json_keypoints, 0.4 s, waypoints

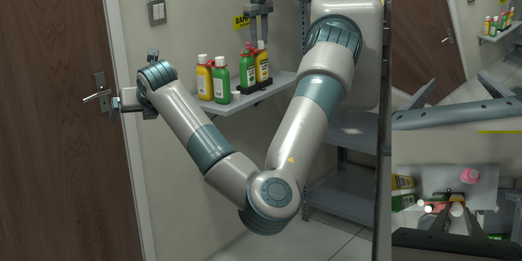R 384 -683 193, 0 0 -100, -62 -78 0, 46. L 542 310 241, 48 -66 -58, -84 -52 -11, 128. Base. Camera 53 1425 682, 27 -88 -38, -96 -26 -9
{"right": {"points": [384.2, -682.6, 313.3, 404.8, -657.1, 193.2, 363.8, -708.6, 193.3]}, "left": {"points": [483.9, 388.7, 309.9, 479.6, 271.0, 232.4, 604.5, 348.7, 248.8]}, "base": [0.0, 0.0, 0.000]}

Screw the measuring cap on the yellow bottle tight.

{"right": {"points": [384.5, -683.2, 313.2, 373.6, -652.2, 193.1, 395.2, -714.4, 193.2]}, "left": {"points": [483.9, 388.6, 309.8, 479.6, 270.9, 232.3, 604.5, 348.6, 248.8]}, "base": [-0.1, 0.1, 0.000]}
